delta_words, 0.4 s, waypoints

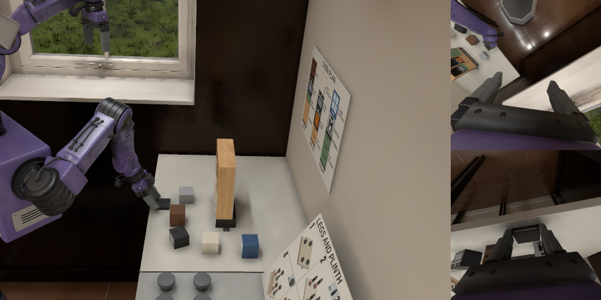R -213 1047 1338, 50 87 3, -5 0 100, 55. L -433 504 1534, 0 100 0, -74 0 67, 94. Base. Camera 1069, 3 51 86, 100 -5 0

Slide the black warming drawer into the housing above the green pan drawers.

R right 2 up 8 near 2 tipaway 0 close 10 L right 0
